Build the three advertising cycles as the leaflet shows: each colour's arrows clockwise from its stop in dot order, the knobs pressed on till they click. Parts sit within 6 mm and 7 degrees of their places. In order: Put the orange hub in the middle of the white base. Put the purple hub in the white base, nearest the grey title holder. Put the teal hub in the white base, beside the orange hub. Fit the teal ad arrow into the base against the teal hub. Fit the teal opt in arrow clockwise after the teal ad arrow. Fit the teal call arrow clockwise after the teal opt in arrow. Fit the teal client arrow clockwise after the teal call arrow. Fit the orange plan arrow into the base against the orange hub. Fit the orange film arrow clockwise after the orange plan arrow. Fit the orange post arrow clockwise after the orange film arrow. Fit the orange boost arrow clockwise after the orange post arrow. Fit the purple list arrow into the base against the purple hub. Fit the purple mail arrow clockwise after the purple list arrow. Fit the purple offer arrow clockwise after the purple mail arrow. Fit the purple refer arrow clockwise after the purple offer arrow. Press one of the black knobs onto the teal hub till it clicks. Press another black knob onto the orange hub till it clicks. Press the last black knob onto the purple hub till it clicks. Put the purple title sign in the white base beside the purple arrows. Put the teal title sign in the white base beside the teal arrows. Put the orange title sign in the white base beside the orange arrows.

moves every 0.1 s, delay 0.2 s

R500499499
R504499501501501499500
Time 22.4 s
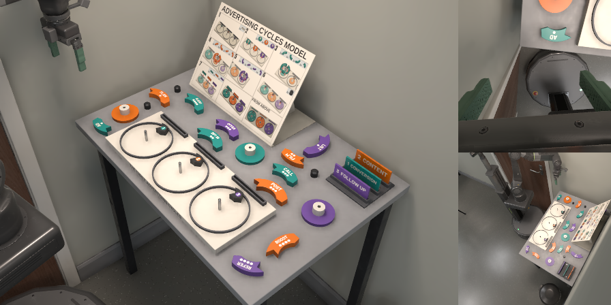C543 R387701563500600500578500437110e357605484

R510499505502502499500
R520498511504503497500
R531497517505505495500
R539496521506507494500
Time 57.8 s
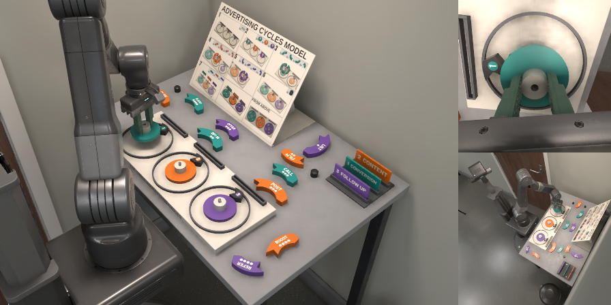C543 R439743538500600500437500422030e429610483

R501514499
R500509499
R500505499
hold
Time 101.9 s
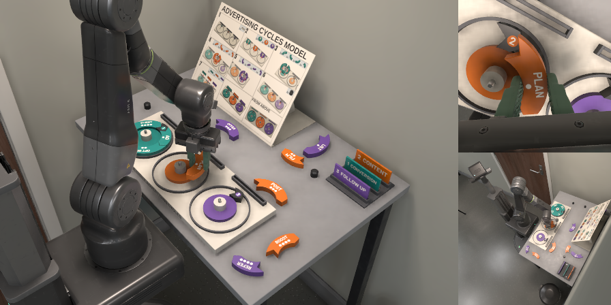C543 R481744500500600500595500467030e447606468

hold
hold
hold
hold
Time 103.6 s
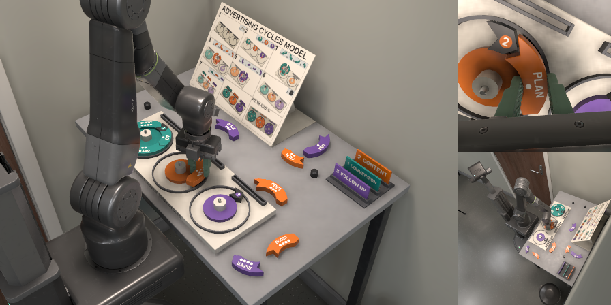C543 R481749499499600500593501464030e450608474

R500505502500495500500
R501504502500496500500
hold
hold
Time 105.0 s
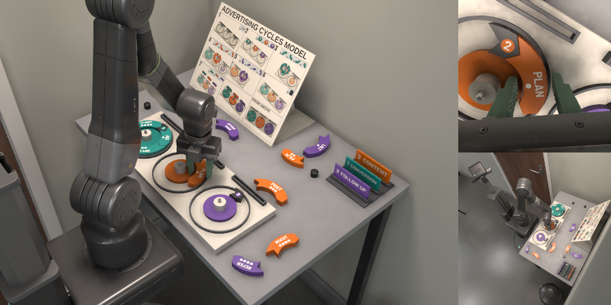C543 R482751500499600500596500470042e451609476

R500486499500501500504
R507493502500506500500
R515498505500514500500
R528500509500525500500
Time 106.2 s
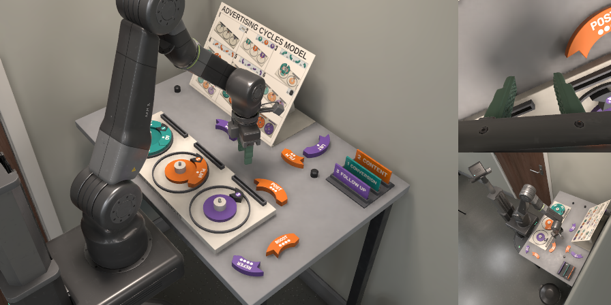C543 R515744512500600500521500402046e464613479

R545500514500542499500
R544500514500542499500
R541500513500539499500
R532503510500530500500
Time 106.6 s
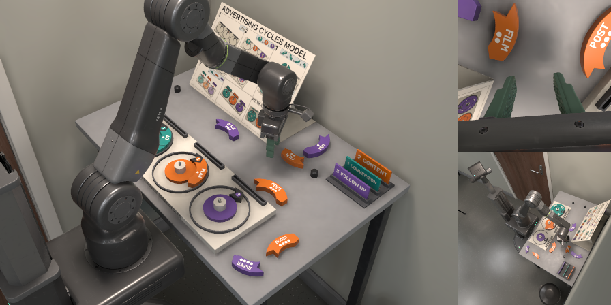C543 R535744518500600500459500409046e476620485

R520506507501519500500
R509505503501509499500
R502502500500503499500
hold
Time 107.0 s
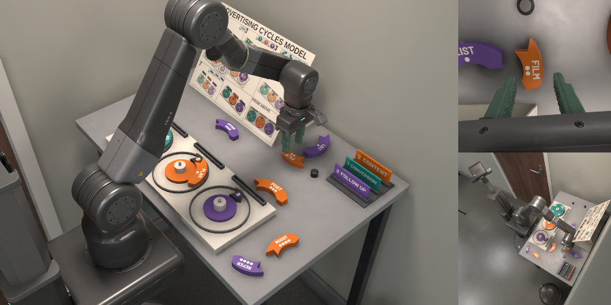C543 R547746522499600500428500431046e485626489

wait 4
R499498499
hold
hold
hold
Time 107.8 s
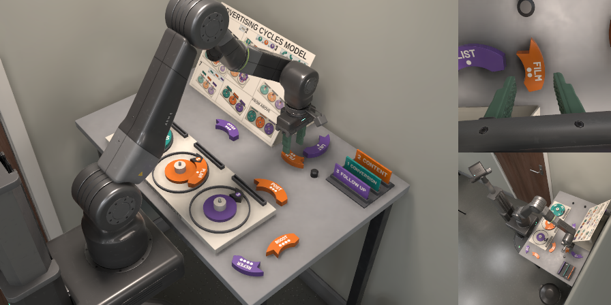C543 R547746522500600500427500432046e485627489

R499506500
R499513500
R499518500
R500518499
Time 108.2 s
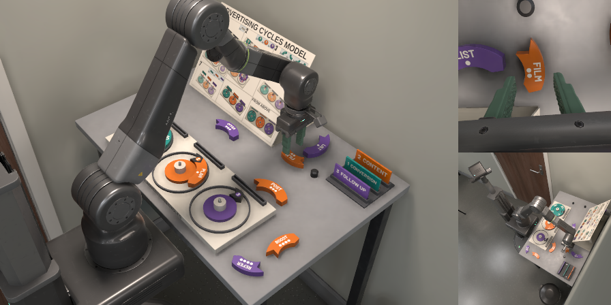C543 R547748522500600500427500432046e485627489

R499516499
R499512499
R499507499
R500503499
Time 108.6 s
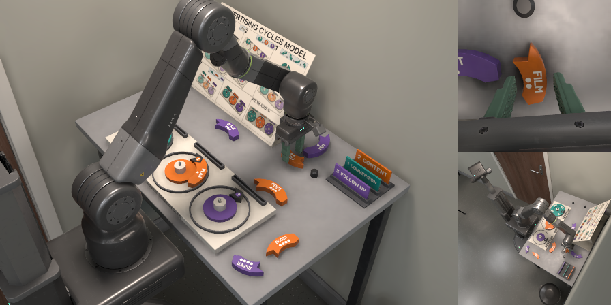C543 R547755522500600500427500432046e488631492

R500501500
hold
hold
R499499499500499500460
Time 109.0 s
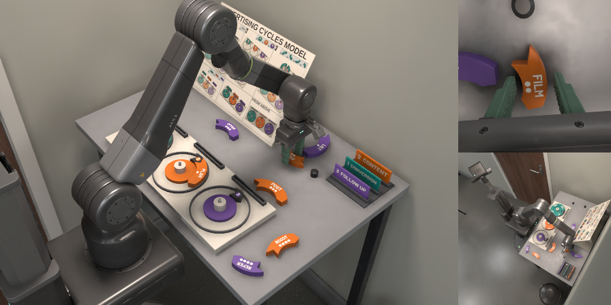C543 R547757522500600500427500432046e489632493

R499499499500499500460
R499499499500500500460
hold
R500499500500500500460
hold
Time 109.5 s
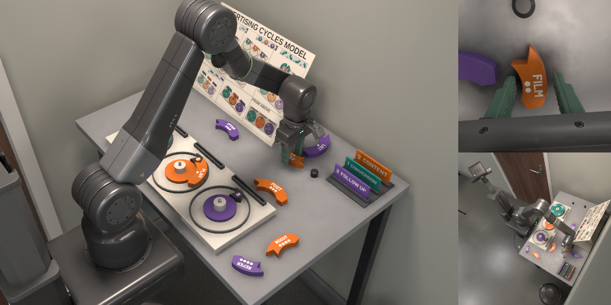C543 R547757522500600500427500431040e489632493

hold
hold
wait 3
R499490499
R498478499
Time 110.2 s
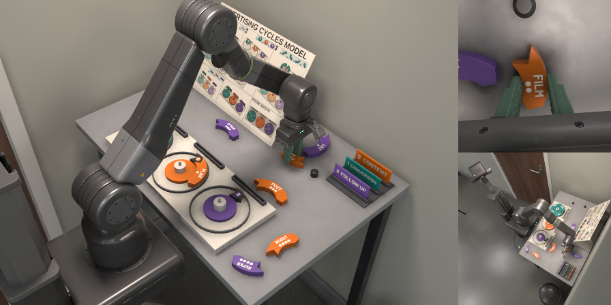C543 R547757522500600500427500431030e489632493

R491465496500498500500
R482461493500496500500
R467471487500492500500
R455488482500489500500
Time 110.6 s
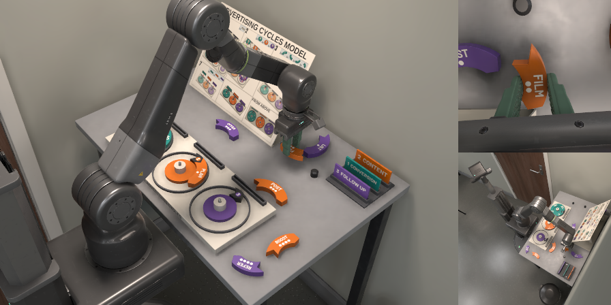C543 R545747521500600500429500430030e485627489

R448497479500487500500
R447499478500487500500
R446499478500487501500
R446500479500487501500
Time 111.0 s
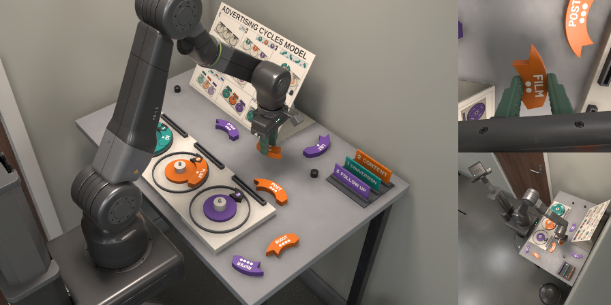C543 R526741514501600500441500419030e472617482

R446500479500487500500
R446499478499487500500
R446499478499486501500
R446500478500486501500
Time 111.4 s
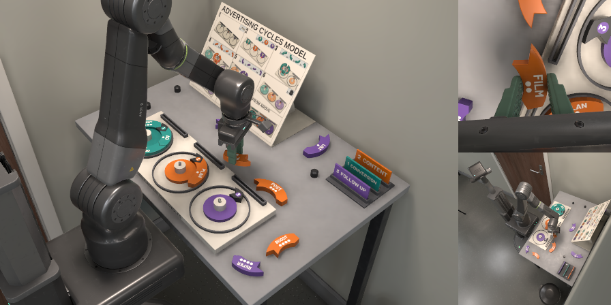C543 R503741505501600500458501409030e459609474

R447500478500487501500
R449500479500488501500
R456502482500489501500
R465504486500491500500
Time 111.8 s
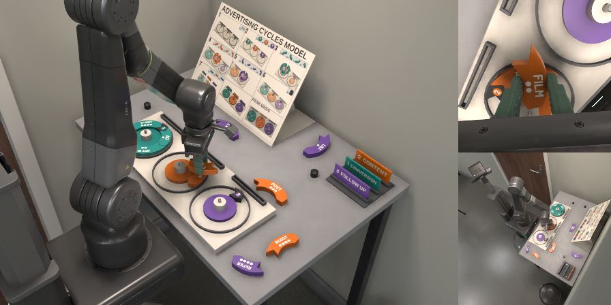C543 R480741496500600500477500403030e446605464

R476507491500494500500
R485509495500497501500
R493506498500499501500
hold
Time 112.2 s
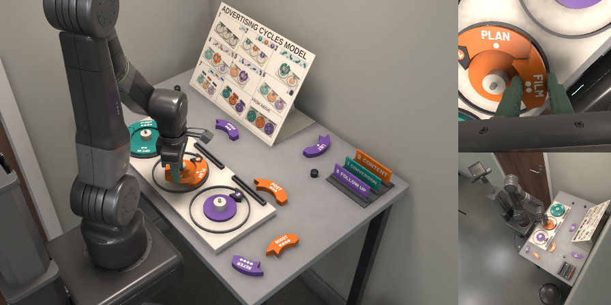C543 R467744490501600500488500401030e439603458

hold
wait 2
R501500500
R501501500
R501501500
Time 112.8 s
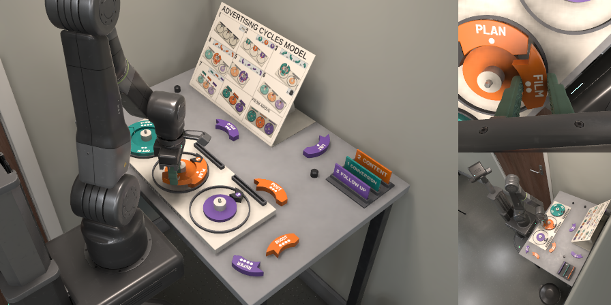C543 R466745490500600500489500401030e439603459

hold
hold
R500501500
R499503500
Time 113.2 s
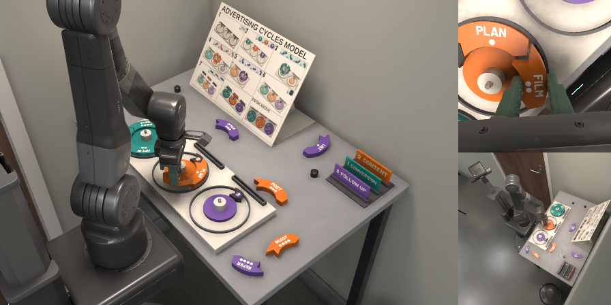C543 R466745490500600500489500401030e439603460

R499507500
R500509499
R500508499
R500506500
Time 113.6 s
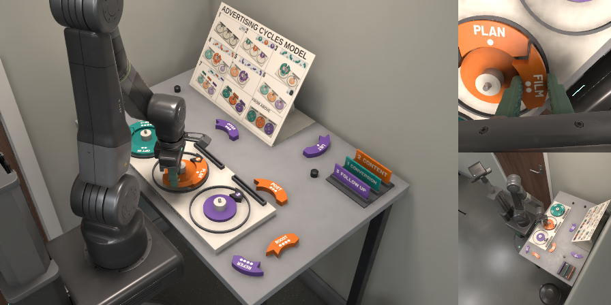C543 R466747490500600500489500401030e440604462

R500505500500499500500
R502504501500498500500
R503504500500496500500
R503505499500495500500
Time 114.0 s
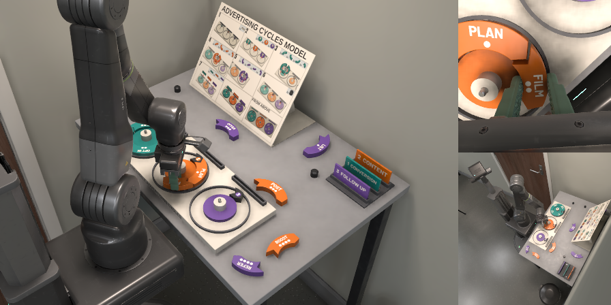C543 R466750490500600500490500401030e441605467

R501504499
hold
hold
hold
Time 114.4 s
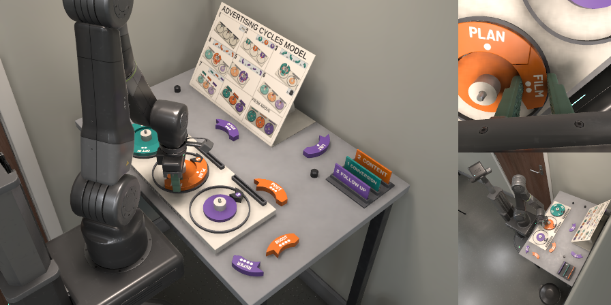C543 R467751490500600500495500400030e443606470

R500501499500500500512
hold
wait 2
R500499500
R500491500
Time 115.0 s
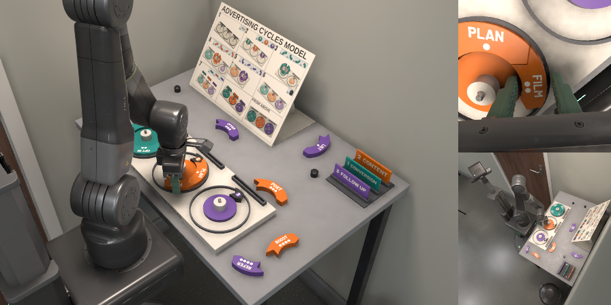C543 R467751490500600500495500400042e443606470

R500482500500500500504
R500481500
R501486499
R508493500500502500500
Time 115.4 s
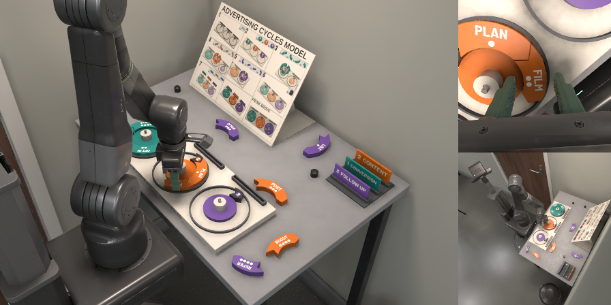C543 R467747490500600500495500400046e441604464

R518497500500506500500
R534500501500511500500
R546500501500515500500
R553500501500518500500
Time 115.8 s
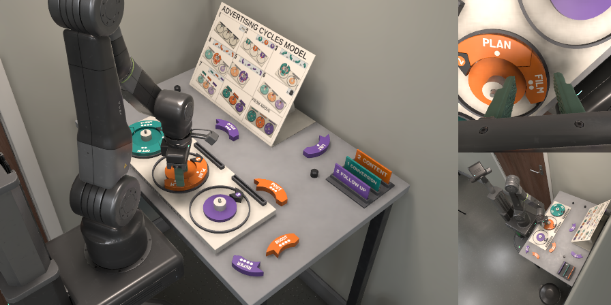C543 R472744490500600500489500401046e440603459

R555500501500519500500
R556500501499518499500
R556500501499518499500
R556500501500519499500
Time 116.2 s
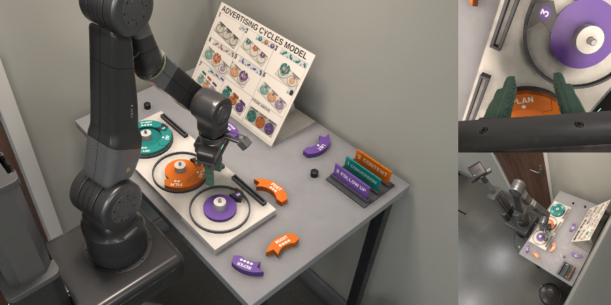C543 R494744491499600500463500407046e451606465

R556500500500519499500
R554500500500518499500
R551500501500517499500
R539504501500513499500
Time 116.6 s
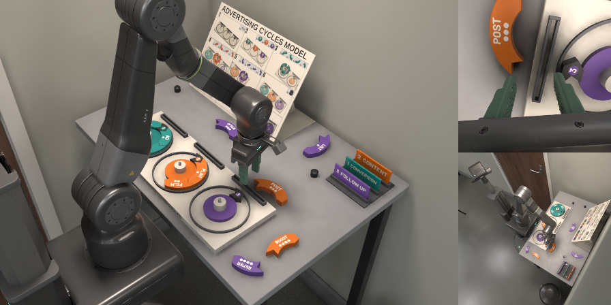C543 R518744491499600500440500420046e465610470

R525507500500508499500
R511505500500504499500
hold
hold
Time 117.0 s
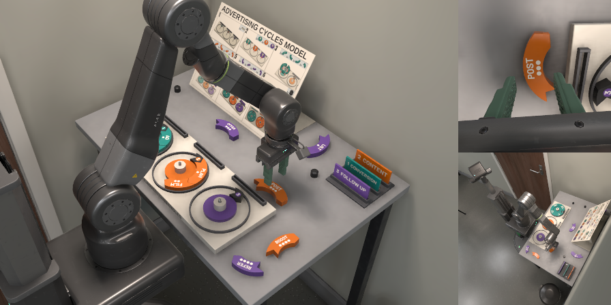C543 R533746491500600500427500431046e477615472

hold
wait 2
R498499500
hold
hold
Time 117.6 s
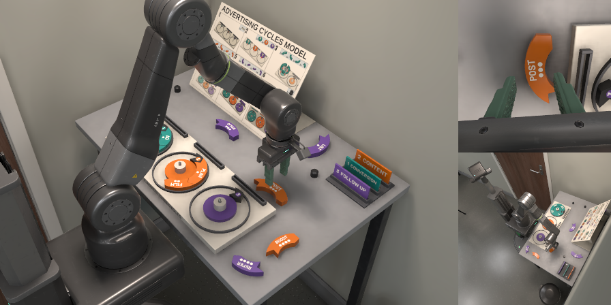C543 R533746491500600500427500432046e477616473

hold
R499506499
R499512500
R499517500
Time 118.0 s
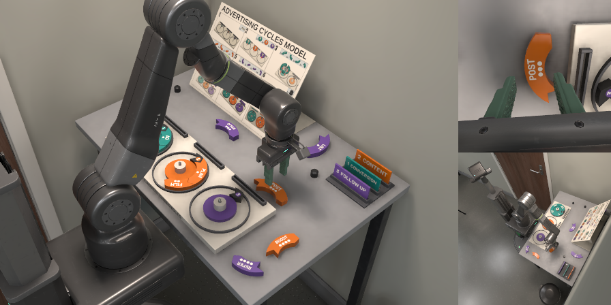C543 R533746491500600500427500432046e477616473

R499519500500499500500
R499517499
R499513499
R499507499
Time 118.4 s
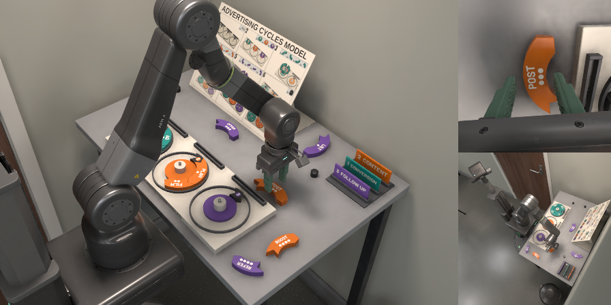C543 R533754492500600500427500431046e481619476

R499503500
hold
hold
R499500499500500500460
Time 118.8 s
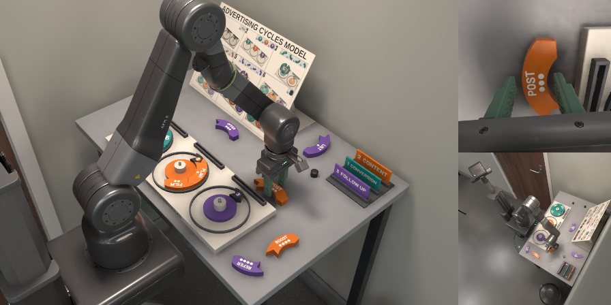C543 R533757492500600500427500431046e484621477

R499500499500500500460
R499499500500500500460
R499499500
R499499500500500500460
R499500499500500500490
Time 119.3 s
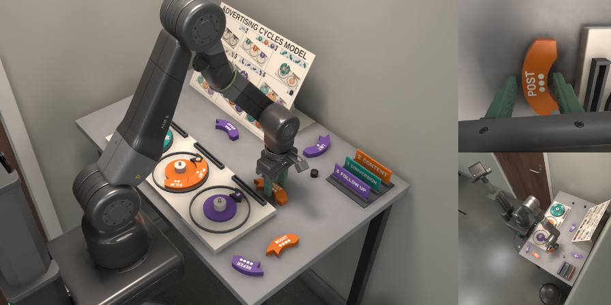C543 R533757492500600500428500431034e484621478

R500500499500500500490
R499500499500500500490
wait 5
R499490500
R498479500500499500500
R493465501500494500500
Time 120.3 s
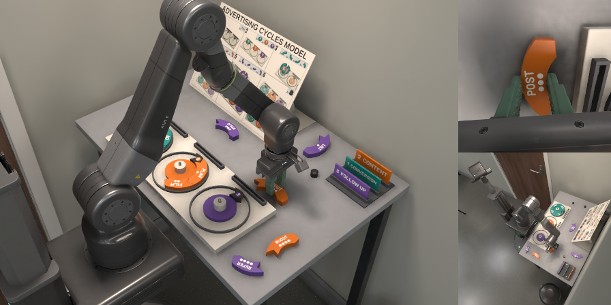C543 R533757491500600500427500431030e484621478

R485459502500488500500
R472466504500477500500
R461480506500467500500
R455491507500462500500
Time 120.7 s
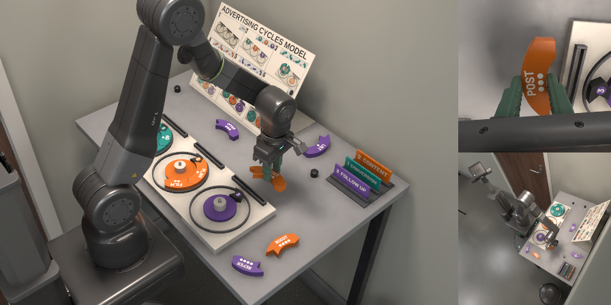C543 R528742492500600500437500422030e474614472

R453497508500461500500
R453499508500461501500
R453499507500461501500
R453500507500461501500
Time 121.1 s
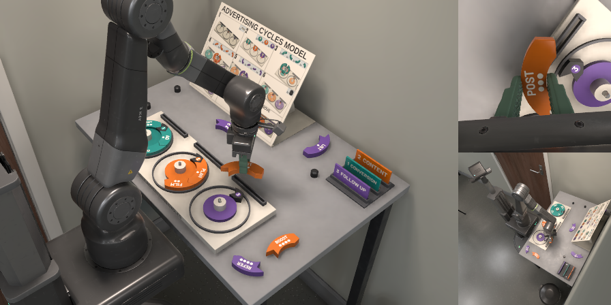C543 R509739495501600500488500401030e460608468

R453500507501460500500
R454500507501460500500
R454499507500461501500
R454500508500461501500
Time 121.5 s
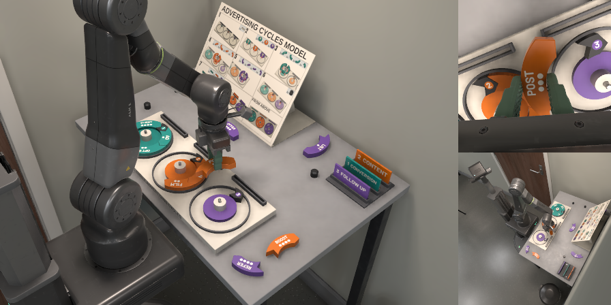C543 R490739499501600500545500411030e449605465

R454500508500460501500
R454500508500461501500
R456501507500463501500
R462507506500468501500
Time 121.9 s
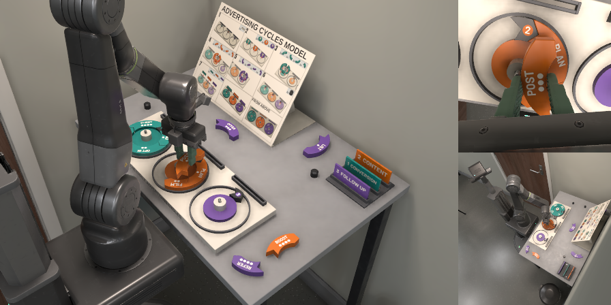C543 R470739502500600500587500451030e440604461

R469513505500473501500
R478514505501482501500
R487511503501489501500
R494506501500495500500
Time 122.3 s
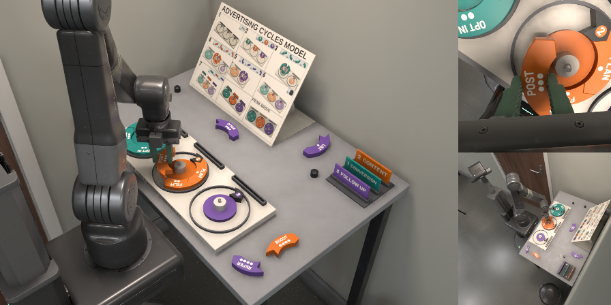C543 R455743504500600500600500494030e435604462

hold
hold
hold
hold
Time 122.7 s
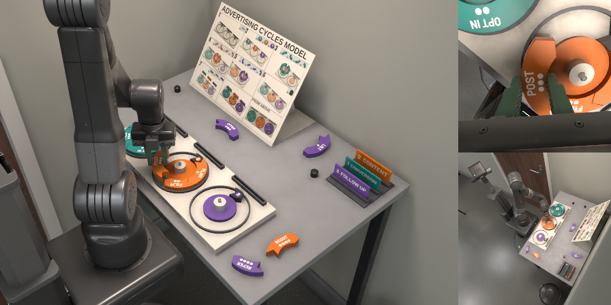C543 R452745505500600500600500500030e434604466

hold
R502500500
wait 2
R500500499
hold
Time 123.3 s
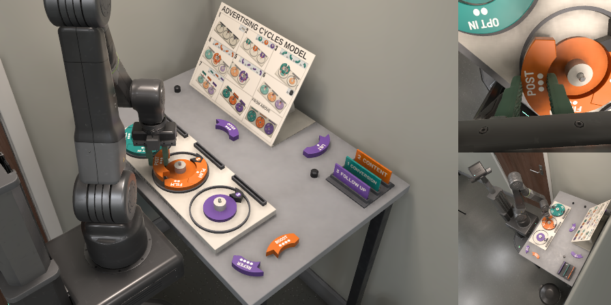C543 R453745505500600500600500500030e435604466

hold
R500501500
R500503500
R500506500500501500500
R500508500
R499508500
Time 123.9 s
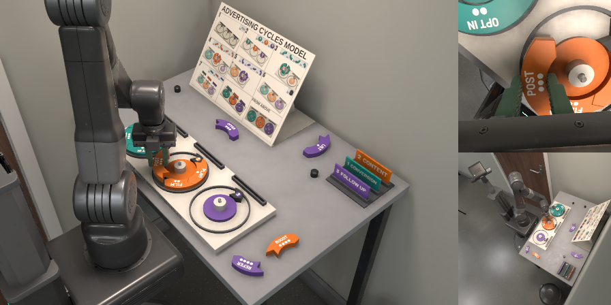C543 R453746505500600500600500500030e435605467

R499507499
R501505498500499500500
R502504498500498501500
R501504498500496501500
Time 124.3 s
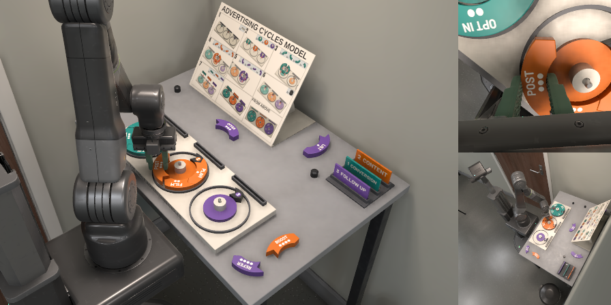C543 R452749505500600500600500500030e435606472

R500505497500495500500
hold
hold
hold
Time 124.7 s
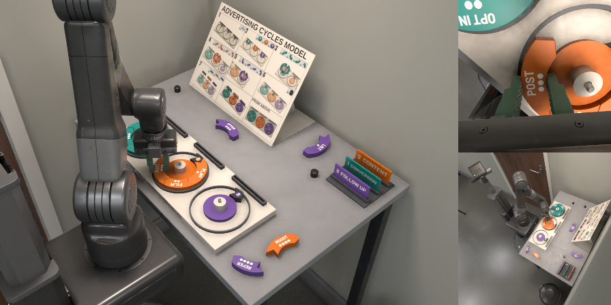C543 R453751504500600500600500505030e435607475

hold
R501500500501500500512
hold
R500500500500500500500
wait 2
